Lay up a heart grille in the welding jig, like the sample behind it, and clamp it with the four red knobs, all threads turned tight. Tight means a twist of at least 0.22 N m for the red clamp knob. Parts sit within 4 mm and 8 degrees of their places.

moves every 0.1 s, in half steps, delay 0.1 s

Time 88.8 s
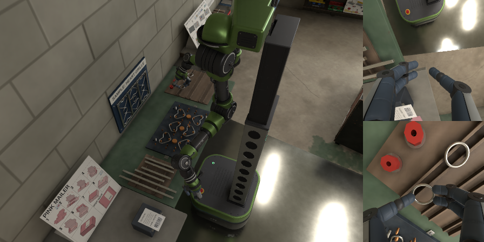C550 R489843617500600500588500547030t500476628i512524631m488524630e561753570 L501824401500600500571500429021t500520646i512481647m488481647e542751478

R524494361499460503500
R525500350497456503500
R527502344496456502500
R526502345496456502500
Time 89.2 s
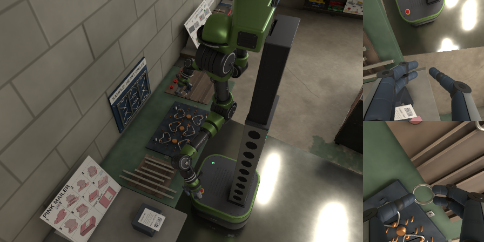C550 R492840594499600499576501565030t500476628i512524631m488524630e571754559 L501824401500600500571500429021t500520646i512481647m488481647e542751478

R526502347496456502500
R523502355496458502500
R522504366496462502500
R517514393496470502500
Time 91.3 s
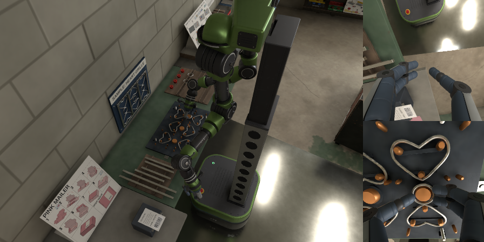C550 R499849551494600497542505591030t500476628i512524631m488524630e584754556 L501824400500600500571500429021t500520646i512481647m488481647e542751478

R502506499
hold
hold
hold
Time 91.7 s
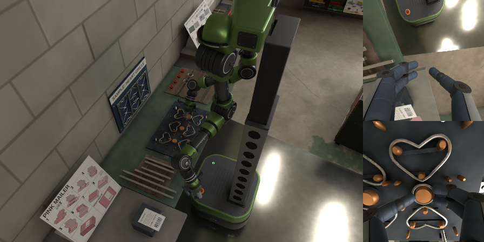C550 R499850551494600497542505591030t500476628i512524631m488524630e584754556 L501824400500600500571500429021t500520646i512481647m488481647e542751478

Rt500507497i500494497m500494498
R500500500t500500501i500499500m500499500
Rt500498500i500502500m500501500
R500498500t500497500i500503500m500503500
R500490500i500503500m500503500
R500482500t500501500i500501500m500501500
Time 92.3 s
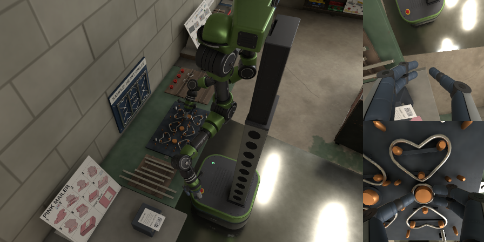C550 R499850551494600497542505591033t500475628i512525631m488525631e584754556 L501824401500600500571500429021t500520646i512481647m488481647e542751478

R501464502500502500500t500497500i500504500m500504500
R501452506t500496501
R500450524500506500500m500503500
R500458548501510497500t500497501
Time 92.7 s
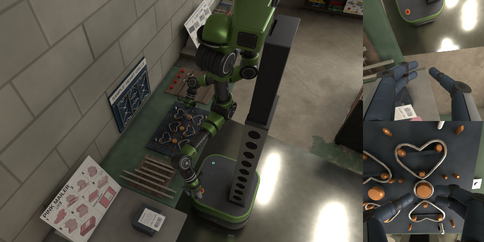C550 R499844552494600497542505590039t500472628i512528631m488529631e587753556 L501824400500600500571500429021t500520646i512481647m488481647e542751478

R497474580501518497500
R496488610501526497500
R496498634501530497500
R495502648501534497500
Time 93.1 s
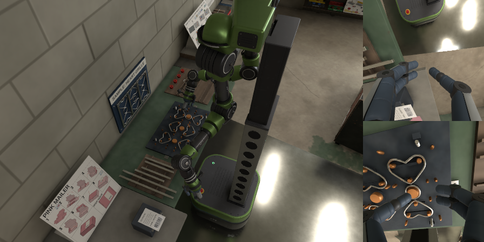C550 R499838564495600498551505586043t500469629i512530631m488530631e586753553 L501824400500600500571500429021t500520646i512481647m488481647e542751478

R496502654503534497500
R497502656503536497500
R497502656502536495500
R497504656502536495500
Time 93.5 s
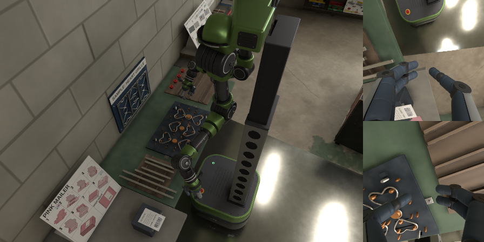C550 R498838590496600499567504574043t500469629i512530631m488530631e577754555 L501824400500600500571500429021t500520646i512481647m488481647e542751478

R495502656502536495500
R495502656503534497500
R495502648503532497500
R498506633501530497500
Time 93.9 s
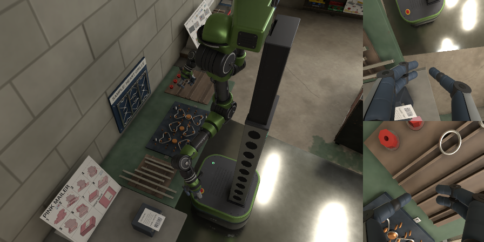C550 R497838617498600499582502558043t500469629i512530631m488530631e565754566 L501824401500600500571500429021t500520646i512481647m488481647e542751478

R499514604501524497500
R499524575501518497500
R500530544
R499528522
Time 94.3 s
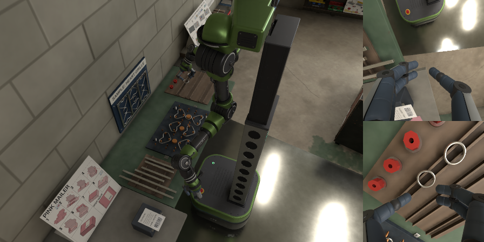C550 R497840637500600499590500544043t500469629i512530631m488530631e557751580 L501824401500600500571500429021t500520646i512481647m488481647e542751478

R501518506
hold
hold
hold
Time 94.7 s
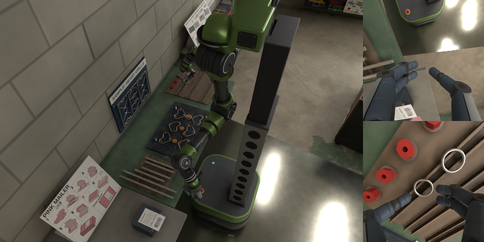C550 R497844640500600500590500543043t500469629i512530631m488530631e555749584 L501824401500600500571500429021t500520646i512481647m488481647e542751478

R500508500500502500500
R500516500501502502500
R503524501
R503526501
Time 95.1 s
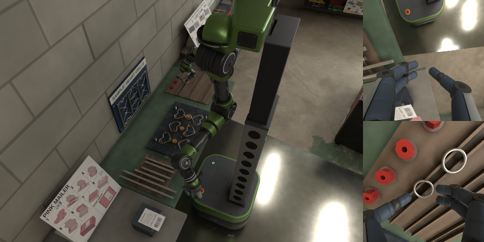C550 R496845640500600500591500542043t500469629i512530631m488530631e555749584 L501824401500600500571500429021t500520646i512481647m488481647e542751478

R503524501
R502520499t500504500i500495500m500496500
R501516497t500505500m500495500
R500510500t500505500i500495500m500495500
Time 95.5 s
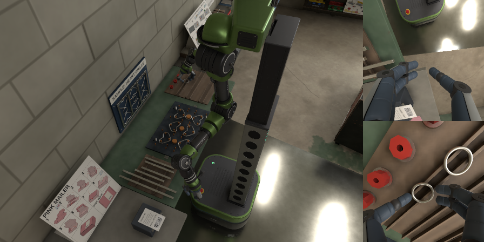C550 R497849640500600500591500542040t500471629i512528631m488528631e554748586 L501824401500600500571500429021t500520646i512481647m488481647e542751478

R500506500t500505500i500495500m500495500
Rt500500501i500495500m500495500
Rt500504498i500496498m500497498
Rt500510495i500493496m500493496
Rt500515492i500490495m500490495
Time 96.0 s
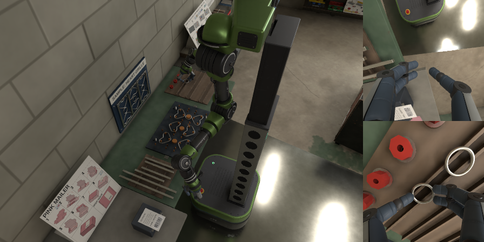C550 R497849640499600500591501542033t500474629i512524631m488524631e553748587 L501824400500600500571500429021t500520646i512481647m488481647e542751478

Rt500513494
Ri500489495
hold
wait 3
R501496497
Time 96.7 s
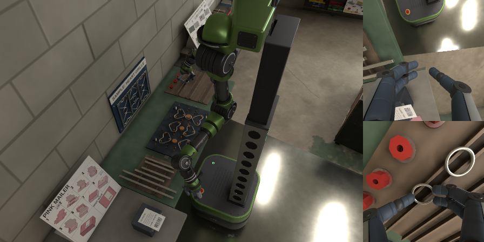C550 R496849640499600500591501542031t500476628i512524630m488524630e553748587 L501824401500600500571500429021t500520646i512481647m488481647e542751478

R502484495
R500466485500498500500
R499454470500494500500
R498458437500490500500
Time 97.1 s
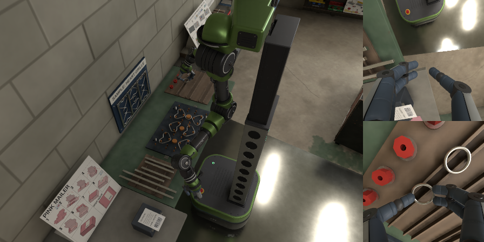C550 R496846639499600500591500543031t500476628i512523630m488524630e555749585 L501824401500600500571500429021t500520646i512481647m488481647e542751478

R493470409500484500500
R490486377498478501500
R488494358498474501500
R489500347498474501500
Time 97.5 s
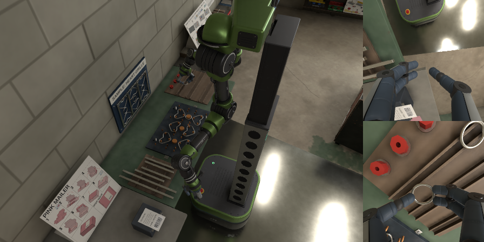C550 R495841622499600500586500552030t500476628i512523630m488524630e561753572 L501824401500600500571500429021t500520646i512481647m488481647e542751478

R489502342499472503500
R489502342497472503500
R488502340497472503500
R489502342496472502500
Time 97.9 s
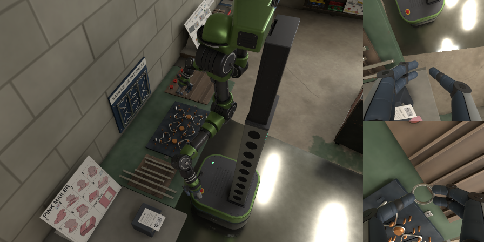C550 R493840595499600500576501565030t500476628i512523630m488524630e570754560 L501824400500600500571500429021t500520646i512481647m488481647e542751478

R489504342498472501500
R487504343496472502500
R486502341496472502500
R486502341496472502500
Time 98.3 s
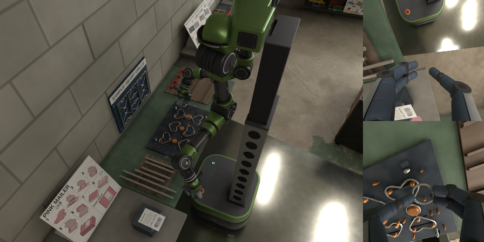C550 R491841567499600499564502577030t500476628i512523630m488524630e578754556 L501824400500600500571500429021t500520646i512481647m488481647e542751478

R485502344496472502500
R486502350496474502500
R487504363496476502500
R491514390496482502500
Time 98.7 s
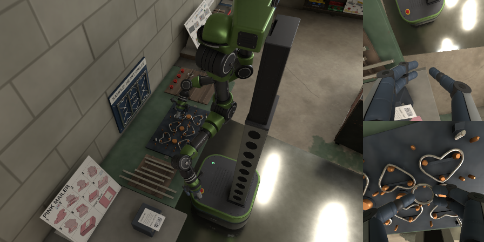C550 R488841540498600498550502587030t500476628i512523630m488524630e579754558 L501824400500600500571500429021t500520646i512481647m488481647e542751478

R494524419496486502500
R495530452
R496528478
R498520492
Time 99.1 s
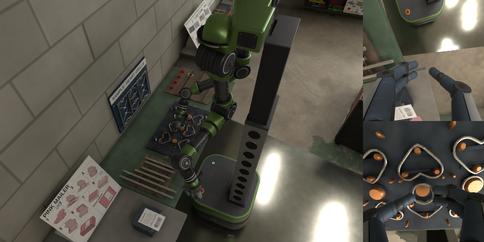C550 R487844527498600497543504590030t500476628i512523630m488524630e574754558 L501824400500600500571500429021t500520646i512481647m488481647e542751478

hold
hold
hold
R504504500500498504500
R507506501502498508500
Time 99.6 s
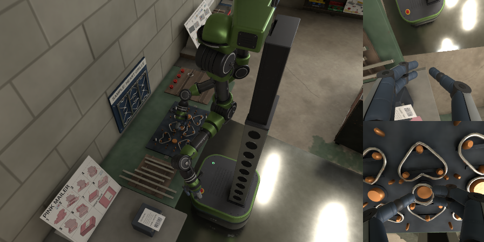C550 R487846526498600496543504590030t500476628i512523630m488524630e572754558 L501824400500600500571500429021t500520646i512481647m488481647e542751478

R507510501502498508500
R504514500503498505500
R503518501
R502518499501500502500
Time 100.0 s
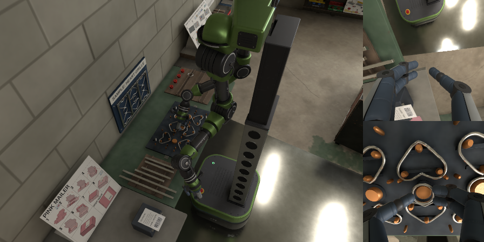C550 R488847526494600497542505591030t500476628i512523630m488524630e574754558 L501824400500600500571500429021t500520646i512481647m488481647e542751478

R500516500
R500512500
R500510500
R500506500
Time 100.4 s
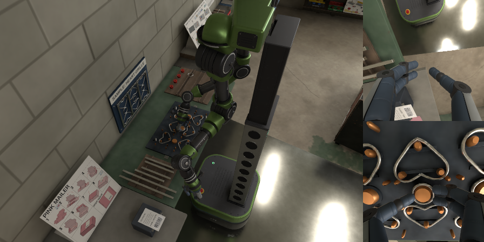C550 R488850526493600497542505591030t500476628i512523630m488524630e573754558 L501824400500600500571500429021t500520646i512481647m488481647e542751478

hold
hold
Rt500510496i500492497m500493498
R500500500t500503499i500497499m500497500
Rt500499500i500501500m500501500
